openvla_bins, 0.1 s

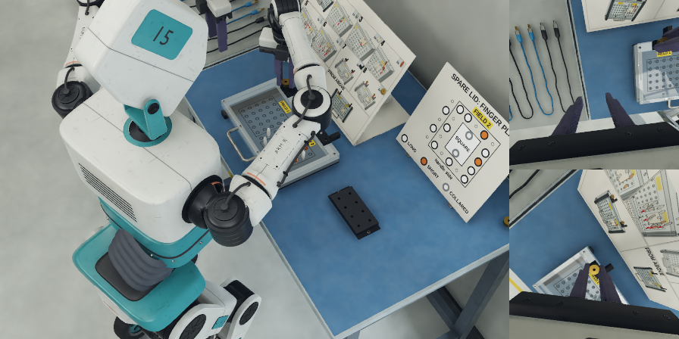R 85 -242 1782, 4 57 82, 96 20 -19, 22. L -103 -364 1821, 4 58 82, 46 71 -53, 56. Base. Camera 1402, -4 -58 -82

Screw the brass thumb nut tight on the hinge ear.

128 128 128 129 151 160 0 128 128 128 128 128 128 111 128 128 128
